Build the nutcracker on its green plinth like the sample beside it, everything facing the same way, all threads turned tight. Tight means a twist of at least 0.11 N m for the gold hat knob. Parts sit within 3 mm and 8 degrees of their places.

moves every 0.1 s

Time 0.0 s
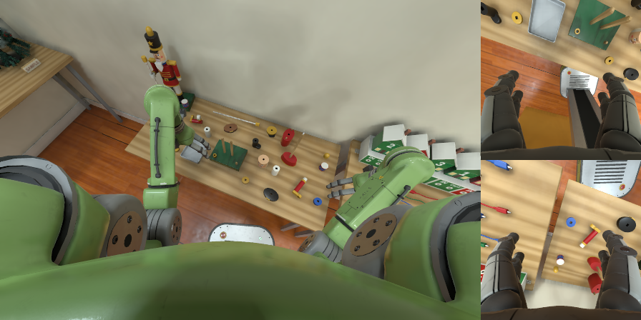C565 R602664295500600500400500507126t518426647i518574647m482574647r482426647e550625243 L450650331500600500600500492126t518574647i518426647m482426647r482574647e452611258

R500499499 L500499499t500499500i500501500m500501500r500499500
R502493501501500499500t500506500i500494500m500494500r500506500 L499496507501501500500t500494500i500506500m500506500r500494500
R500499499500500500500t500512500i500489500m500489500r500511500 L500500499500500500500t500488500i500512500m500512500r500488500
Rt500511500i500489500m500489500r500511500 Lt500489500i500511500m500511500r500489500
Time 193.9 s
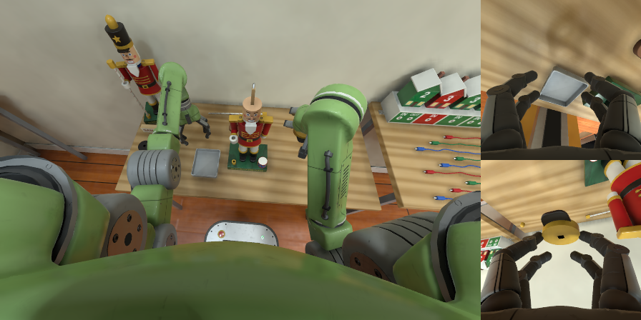C565 R548608332519581556405500532053t518466647i518535647m482524645r482475646e551610242 L453660353509597477593500538073t518544647i518455647m482456647r482544646e450599290

R500480499t500506499i500492499m500501500r500499500e499482502 L500480499e500482501
R500475499t500509499i500487498m500495499r500505499e499478503 L500475499e500478501
R500474499t500511498i500483497m500491498r500509498e499477503 L500474499e500476501
R500475499t500511498e499477502 L500475499e500476501
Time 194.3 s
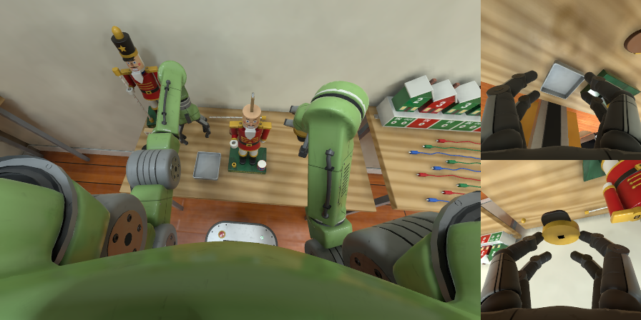C565 R548607332519581556405500532052t518467647i518535647m482522645r482477645e551610243 L453659353509597477593500538073t518544647i518455647m482456647r482544646e450598290

R500477499t500509498i500486497m500498499r500502499e500477500 L500477500e500477501
R500477499t500508498i500488497m500502500r500498500e500477501 L500476500e500477501
R500477499t500507499i500489498m500504501r500496501e500478501 L500476499e500477500
R500478498i500490499m500505501r500495501e500478500 L500477499e500478500
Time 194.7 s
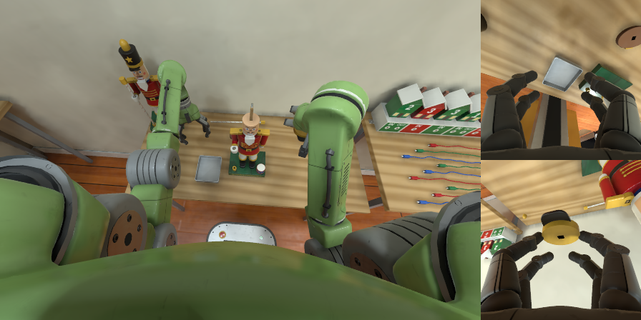C565 R548607332519581556405500532052t518466647i518535647m482520644r482479644e550609244 L453658353509597477593500538073t518544647i518455647m482456647r482544646e450597290

R500478498t500506499i500492499m500505501r500495501e500478500 L500479499e500479500
R500477499e500478501 L500478499e500478500
R500477499e500478501 L500477499e500478500
R500479499t500508498i500488498m500498499r500502499e500478500 L501478499e500479500
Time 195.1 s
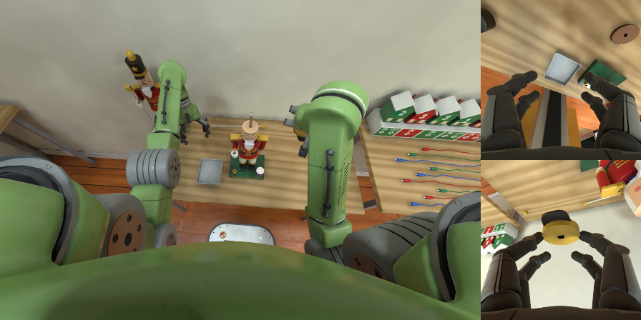C565 R548607332519581556405500532053t518466647i518536647m482525645r482474645e550610244 L452658353509597478593500538073t518544647i518455647m482456647r482544646e450598290

R500479499t500509498i500486497m500495499r500505499e500479500 L501478499e500479500
R500479499t500510498i500485497m500495499r500505499e500479500 L500479499e500479500
R501482499m500496499r500504499e500480498 L500482499e500481500
R500488498t500509499i500486498m500499500r500501500e501485497 L500489499e500487500
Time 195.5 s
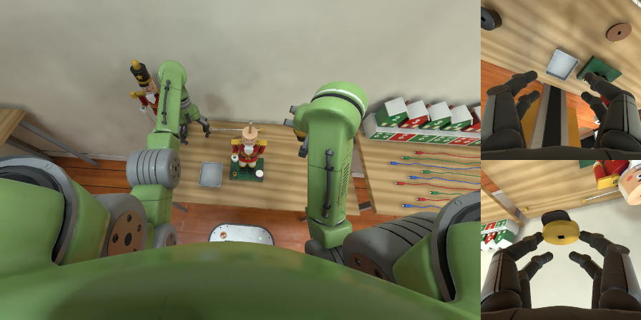C565 R548607332519581556405500532052t518467647i518535647m482521644r482479644e551610243 L453659353509597477593500538073t518544647i518455647m482456647r482544646e450598290

Rt500508499i500488498m500502501r500498501 L500495499
Rt500507499i500490499m500504501r500496501
Rt500506499i500491499m500505501r500495501 L500499499
Rt500505499i500493499m500505501r500495501
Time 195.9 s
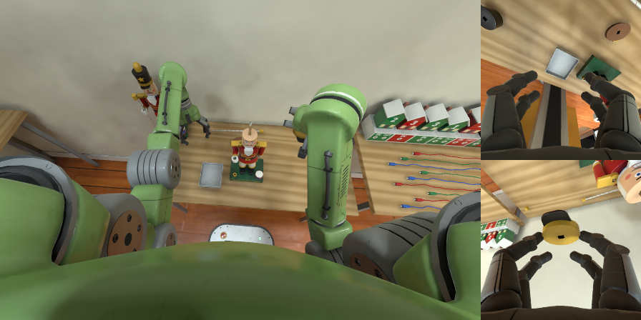C565 R548608332519581556405500532053t518466647i518536647m482524645r482476645e551610242 L453660353509597477593500538073t518544647i518455647m482456647r482544646e450599290

Rt500504499
Rt500506499i500490499m500499500r500501500 B500501500
Rt500509499i500486498m500495499r500505499 B498508500
R500499499t500511498i500484497m500492498r500508498 B495521500
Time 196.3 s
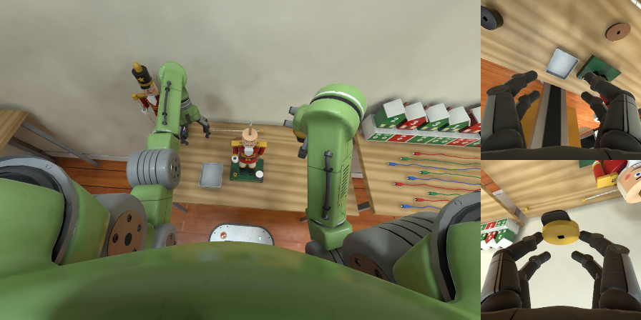C565 R548608332519581556405500532053t518466647i518535647m482525645r482475646e550610242 L452659353509597477593500538073t518544647i518455647m482456647r482544646e449599290

B491535500
Rt500509499i500487498m500499500r500501500 B489546500
Rt500507499i500490498m500504501r500496501 B487553501
Rt500505499i500492499m500506502r500494502 B486556501
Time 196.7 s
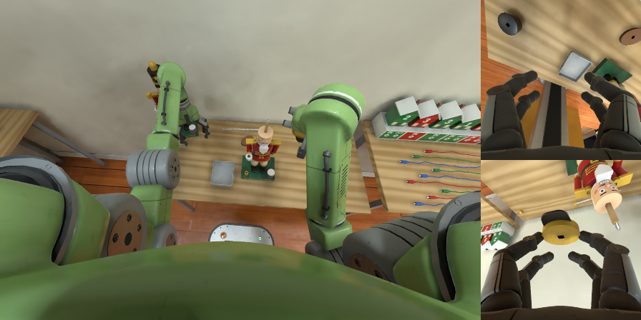C565 R547608332519581556405500532052t518466647i518535647m482521645r482479645e549610242 L451659353509597477593500538073t518544647i518455647m482456647r482544646e449599290

Ri500493499m500506501r500494501 B487553500
Rt500504499i500494499m500505501r500495501 B489545500
B492534500
Rt500507499i500490499m500498500r500502500 B495521500
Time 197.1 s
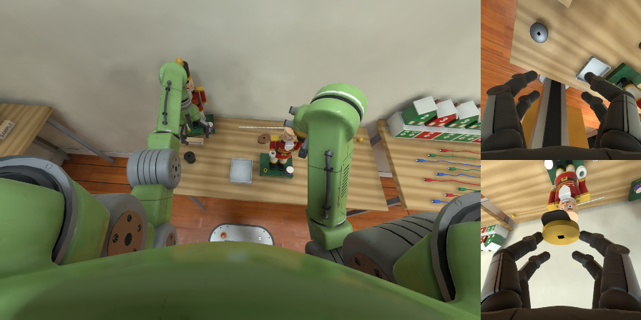C565 R549608332519581556405501532053t518466647i518536647m482527646r482473646e553610243 L454660353510597477593499538073t518544647i518455647m482456647r482544646e453599290

Rt500510498i500485497m500492498r500508498
Rt500511498i500483497m500491498r500509498
Rt500510498i500486497m500496498r500504498
Rt500508498i500488498m500502500r500498500
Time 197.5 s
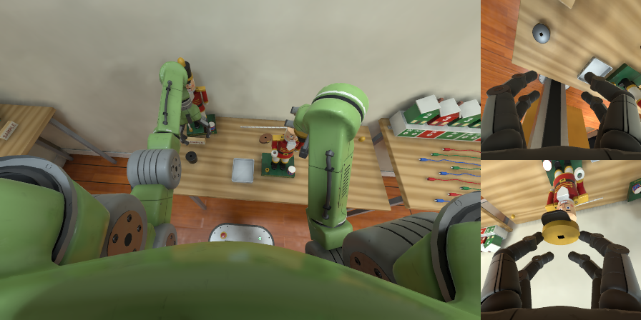C565 R549608332519581556405500532052t518466647i518535647m482519644r482480644e550610242 L453659353509597477593500538073t518544647i518455647m482456647r482544646e450599290

Rt500506499i500491499m500506501r500494501
Rt500505499i500493499m500506502r500494502
Ri500492499
Rt500507499i500489498m500499500r500501500
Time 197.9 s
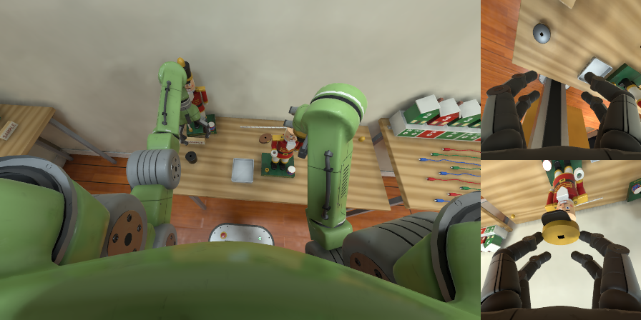C565 R548608332519581556405500532053t518466647i518536647m482525646r482474646e551610243 L453659353509597477593500538073t518544647i518455647m482456647r482544646e451599290

Rt500509499i500486498m500495499r500505499
hold
Ri500487498m500498500r500502500
R501497506t500507498i500490498m500502500r500498500 L496506499
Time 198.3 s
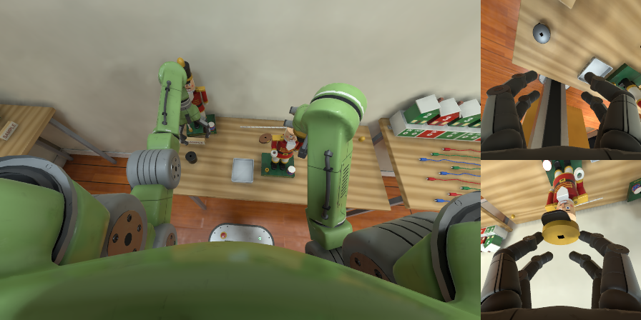C565 R548608332519581556405500532052t518466647i518535647m482521645r482478645e550610242 L452659353509597477593500538073t518544647i518455647m482456647r482544646e450599290

R501493517500499500500t500505499i500492499m500505501r500495501 L490516500
R502491530499499500500t500504499i500493499m500505501r500495501e492502541 L484529502e497506502
R503492540499498500500e494501530 L479540503e492523505
R504499535t500507499i500490499m500499500r500501500e498494518 L474549504e491533506
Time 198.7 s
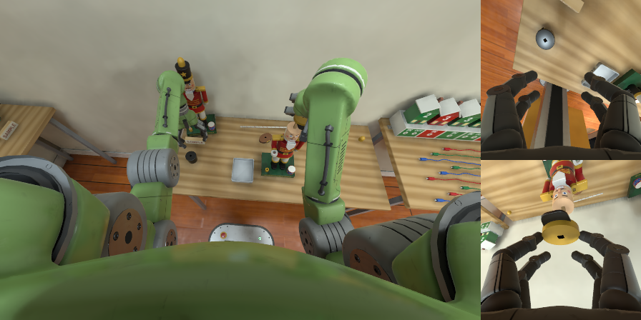C565 R549605344518581555405500530053t518466647i518535647m482526646r482474646e548609256 L447670354509597477593500538073t518544647i518455647m482456647r482544646e448603292

R503509520t500510498i500486497m500494498r500506498 L473553503
R501510506500500500500t500511498i500485497m500493498r500507498 L475552500
R501505499t500510498i500486497m500496499r500504499 L479548498
Rt500508499i500488498m500501500r500499500 L487540497
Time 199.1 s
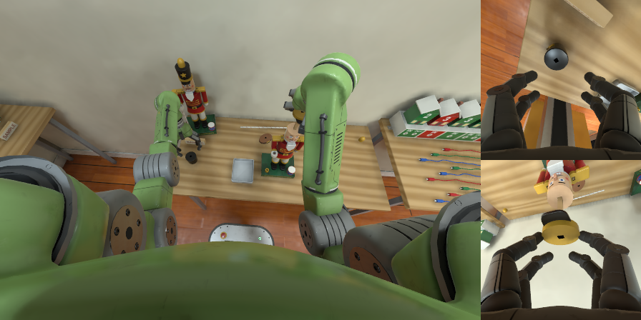C565 R550609349518582555405500530052t518466647i518535647m482520644r482479644e548608257 L437692354510597476593500538073t518544647i518455647m482456647r482544646e444614295

Rt500507499i500490498m500504501r500496501e497517519 L495530496
Rt500506499i500492499m500505501r500495501 L500517497
Rt500506499 L501506498
Ri500491499
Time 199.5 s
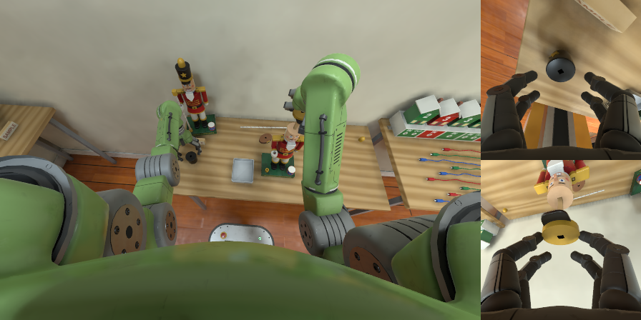C565 R550609349518582555405500530053t518466647i518535647m482524645r482476645e548609257 L435701354510597477593500538073t518544647i518455647m482456647r482544646e443618295

Rt500508499i500488498m500498500r500502500
Rt500510498i500486497m500495499r500505499
Ri500485497m500495499r500505499 L500499499
R500500499t500509499i500487498m500498500r500502500
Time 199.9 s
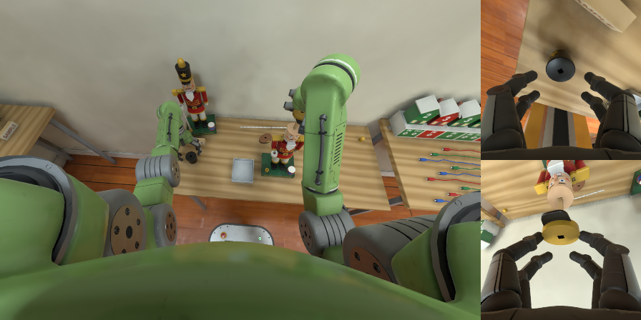C565 R550609349518582555405500530052t518466647i518535647m482521645r482478645e548609257 L435701354509597477593500538073t518544647i518455647m482456647r482544646e444618295

R500502499499500501500t500507499i500490499m500502501r500498501
R500505498t500506499i500492499m500505501r500495501e500503501
R500506498t500505499i500493499m500506501r500494501
R500506498500499500500t500504499i500494499m500505501r500495501
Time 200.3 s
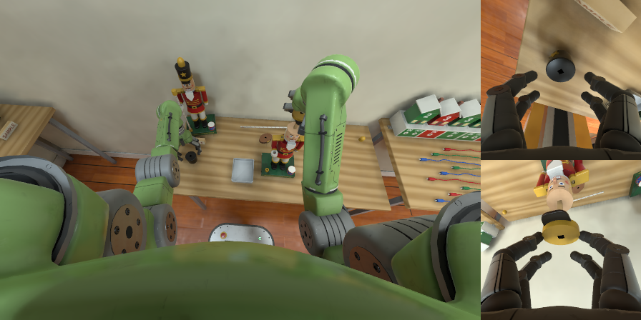C565 R550610349517582554405500530053t518466647i518535647m482524645r482476645e548609257 L435701354509597477593500538073t518544647i518455647m482456647r482544646e444618295

R501506498i500493499
R501507498t500508499i500489498m500497499r500503499
R500507499t500511498i500485497m500492498r500508498
R500506499i500483497m500491498r500509498
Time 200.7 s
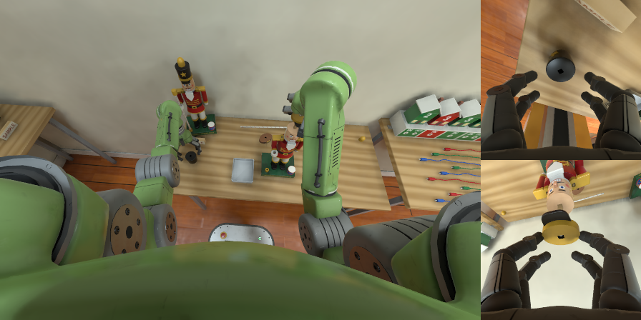C565 R550613349516582554404500529052t518467647i518535647m482524645r482476645e549611256 L435700354509597477593500538073t518544647i518455647m482456647r482544646e444618295

R500505499t500510498i500485497m500496499r500504499
R501506499t500508499i500488498m500501501r500499501
R501508499t500506499i500491498m500505501r500495501
R501510498t500505499i500492499m500507501r500493501
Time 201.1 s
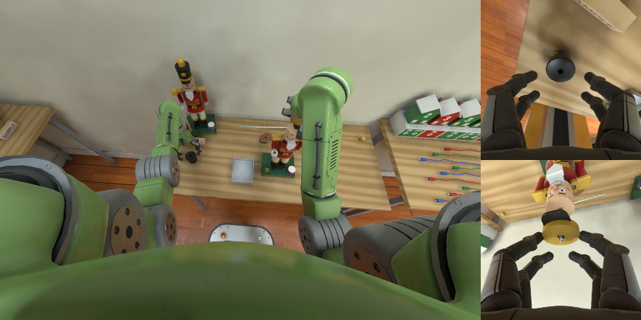C565 R550616349517582554404500529053t518466647i518535647m482521645r482478645e549612255 L435701354509597477593500538073t518544647i518455647m482456647r482544646e444618295

R500514499500498501500t500504499i500494499m500506501r500494501
R500518499500497500500i500493499
R500520499500497500500t500507499i500490499m500498500r500501500
R500517498t500511498i500485497m500492498r500508498
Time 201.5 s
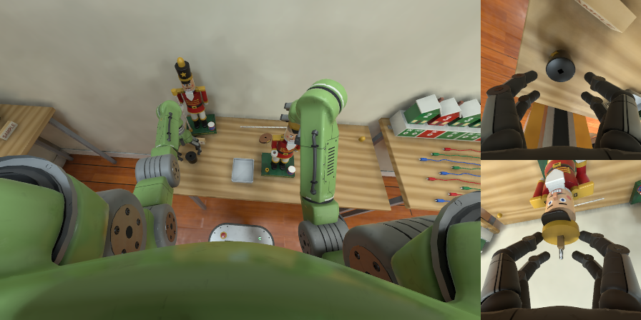C565 R550623349515583554403500526053t518466647i518535647m482526646r482473646e549616252 L435701354509597477593500538073t518544647i518455647m482456647r482544646e444618295

R500512498t500512498i500483497m500491498r500509498
R500507499t500510498i500485497m500495499r500505499
R500505499t500508498i500487498m500501500r500499500
R500504499t500506499i500490499m500505501r500495501
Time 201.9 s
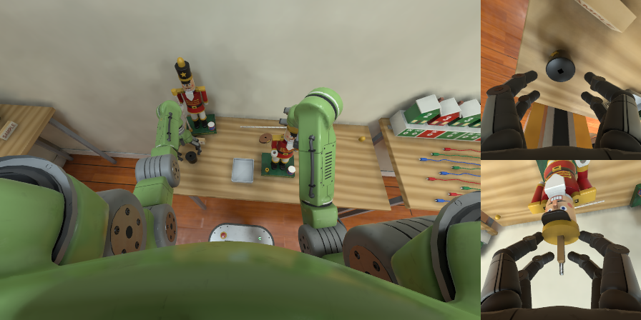C565 R550627349514583555403500526052t518466647i518535647m482519644r482480644e550618250 L435700354509597477593500538073t518544647i518455647m482456647r482544646e443618295

Rt500505499i500492499m500507501r500493501
Rt500505499i500493499m500506501r500494501
Ri500492499m500503501r500497501
Rt500509499i500488498m500497500r500503500
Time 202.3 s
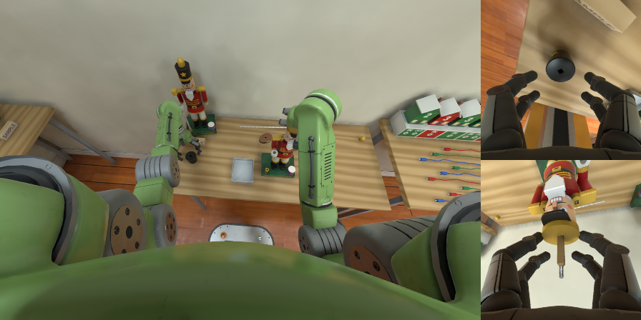C565 R550628349514583555403500526053t518466647i518535647m482526646r482474646e550618250 L435701354509597477593500538073t518544647i518455647m482456647r482544646e443618295

Rt500506499i500491498 L500501499
R500499499t500501500i500498500m500499500r500501500 L501507497
R500498499t500499500i500501500m500503500r500497500 L502513495
Rt500498500i500502500m500504500r500496500 L502517494
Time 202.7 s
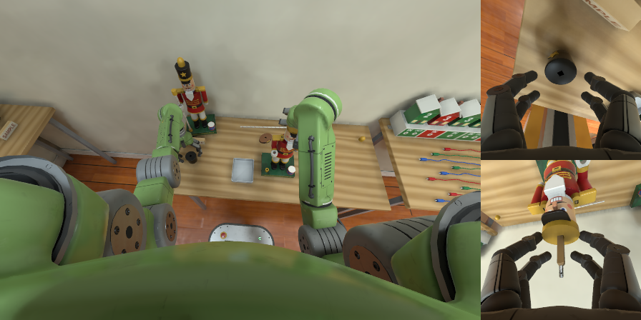C565 R550627349514583555403500526055t518465647i518536647m482525645r482475646e550618250 L436704353509597477593500538073t518544647i518455647m482456647r482544646e444619295

Rt500498500i500502500m500504500r500496500 L502518495t500496500i500504500m500504500r500496500
Rt500497500i500503500m500504500r500496500 L501515496t500491500i500509500m500509500r500490500
Rt500494500i500506500m500511501r500489501 L501511496501500501500t500488500i500512500m500512500r500488500
Rm500513501r500488501 Lt500494500i500507500m500506500r500494500
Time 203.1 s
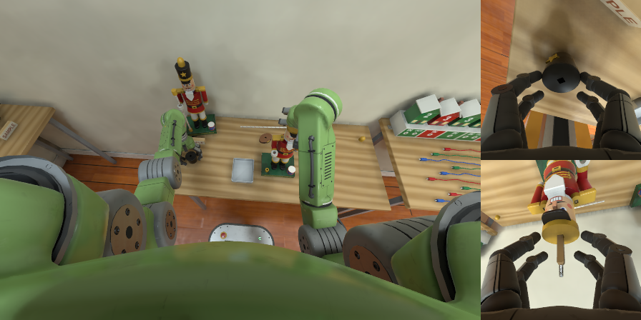C565 R550627349514583555403500526064t518460647i518541647m482533646r482467646e550618250 L436711351509597478593500538054t518535647i518464647m482465647r482535646e444621295

R501496497t500505500i500495500m500499501r500501501 Lt500496499i500507499m500507499r500493499
R501486494t500511500i500488500m500495500r500505500 Lt500493498i500511498m500511498r500489498
R505479498499498499500t500511500m500495500r500505500 Lt500488497i500517496m500516496r500484496
R517481517495494498500i500495500m500497500r500504500 Lr500488497
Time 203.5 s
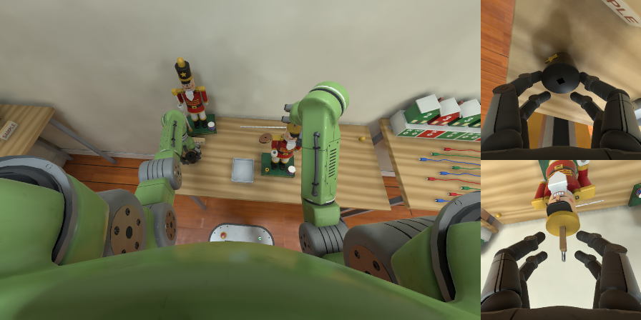C565 R550623348514583554403500525047t518468647i518532647m482531647r482468647e550616252 L436711351509597478593500538051t518533646i518466646m482475645r482524644e444621294

R529486538493491497500t500503499i500497499m500496499r500504499 Lt500486497i500520496m500510498r500490498
R537492551492489497500t500501500i500498500m500498500r500502500 Lt500487498i500518497m500504500r500496500
R540500553491488496500i500499500 L501496501t500488498i500515497m500500501r500500501
R543510547490487496500 L503484500500503500500t500491499i500512498m500495502r500505502
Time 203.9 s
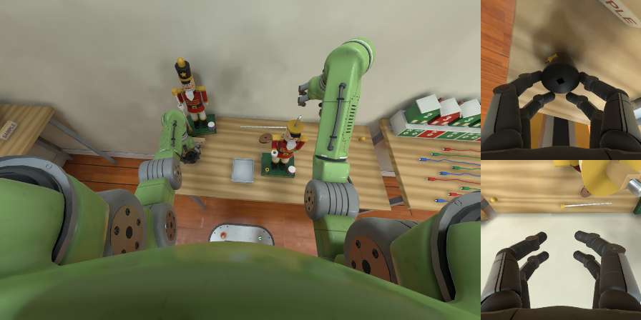C565 R566620369510589544401508507042t518471647i518530647m482529646r482471646e553607273 L436709351508597478593501537051t518533647i518466647m482483644r482517643e444621294

R543520533491485496500 L507472500500509500500t500494499i500510498m500492502r500508502
R539534507491484496500 L514463500500518500500t500495499i500508499m500492502r500508502
R534546484491484497500 L521460501500526500500t500495499i500506499m500493501r500507501
R528552470490484497500 L526460502499531500500r500504501
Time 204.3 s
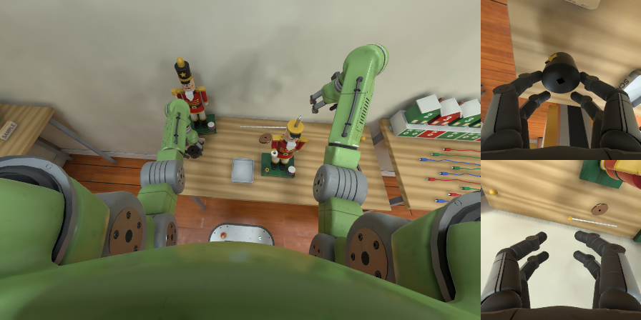C565 R581636370505595532402511483042t518471647i518530647m482529647r482471647e560607282 L442695352502597477600501510052t518533647i518465647m482474646r482526645e447618291

R523552465490484497500 L528462503499533500500t500493499i500509499m500500499r500500501
R520553464490483497500 L529464505499533499500t500490498i500514498m500506499r500494499
R517553464490483497500 L528466505499533499500t500489498i500516497m500508498r500492498
R511553463490484498500 L527467505499532500500t500490498i500515497m500505499r500495498
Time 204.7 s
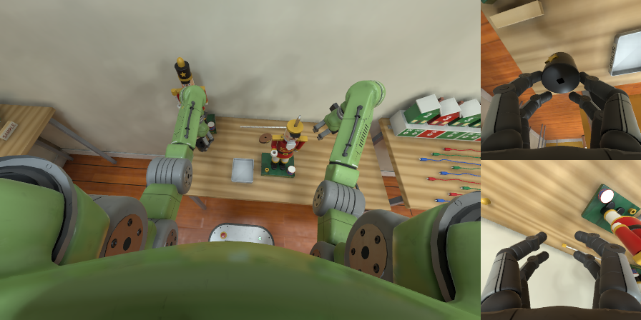C565 R588655358503598521409511461042t518471647i518530647m482529647r482471647e562616274 L452682354492597478595500468051t518533647i518466647m482478645r482522645e454613291

R506553461490484499500 L527467504500533500500t500492499i500512498m500499500r500501500
R502553460491485499500e498510489 L526468503500532500500t500494499i500509498m500495501r500505501e514495500
R499551460492485499500 L526468502500532500500t500495499i500507499m500494502r500506502
R496549462493486499500 L526469503499532500500t500495499i500506499m500495501r500505501
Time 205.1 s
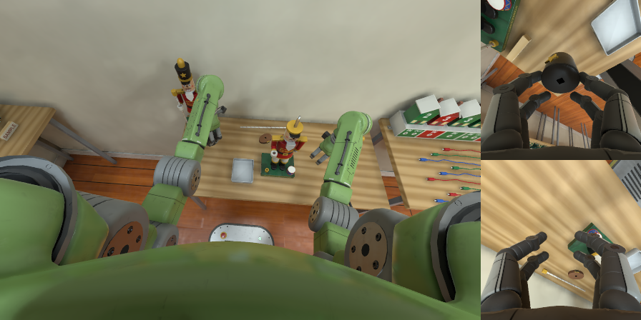C565 R589681339500600507422504438042t518471647i518530647m482529647r482471647e560622265 L465667356481597485565501424052t518533647i518465647m482475646r482525646e460611290

R496544467494488500500 L525469503499533500500i500507499
R497534475495492500500 L525469504499533499500t500493499i500510499m500501500r500499500
R498523482497495500500 L524470503500532499500t500491498i500512498m500504499r500495499e511487499
R499511490 L524469503500532500500t500490498i500514498m500506499r500494499
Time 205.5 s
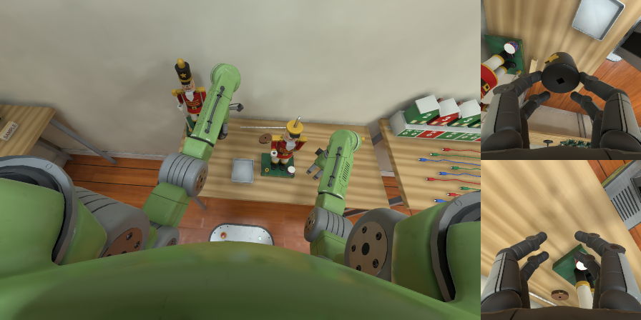C565 R588695329500600500429500430042t518471647i518530647m482529647r482471647e557628259 L475655359477597495523500403051t518533647i518465647m482476645r482524645e465607290

R499502497500499500500 L524469502500532500500t500491498i500513498m500504499r500496499
R499499499 L525469503500532500500t500493499i500511498m500499500r500501500
L524469503500532500500t500495499i500509499m500496501r500504501
L524469503500533500500t500496499i500507499m500495501r500505501
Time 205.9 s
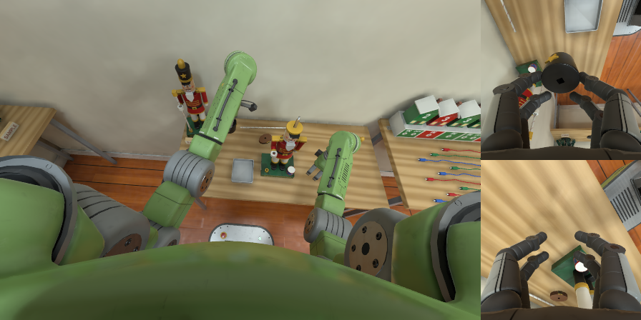C565 R588696329500600500429500429042t518471647i518530647m482529647r482471647e557628259 L485643361476597506476500403052t518533647i518465647m482476645r482524645e469604289

L525469503500533500500m500496501r500504501
L526469501500532500500t500495499i500508499m500499500r500502500
L527469500500532499500t500492499i500512498m500504499r500497499
L528471498500532500500t500489498i500515497m500507498r500493498
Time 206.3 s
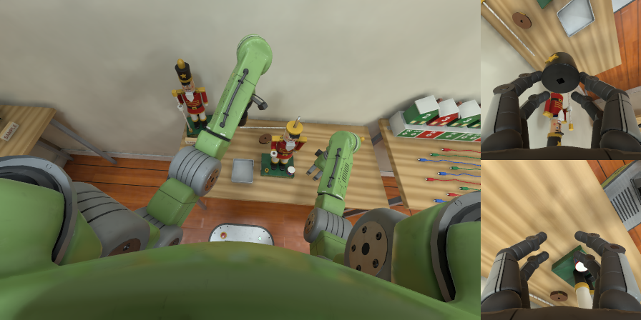C565 R588695329500600500429500429042t518471647i518530647m482529647r482471647e557628259 L497630362482597516434500425051t518533647i518466647m482475645r482525645e473600290

L530472496500533500500
L533473494500533500500t500491499i500513498m500502500r500498500
L535475492500533500500t500493499i500510498m500497501r500503501
L537477490499532500500t500495499i500508498m500495501r500505501
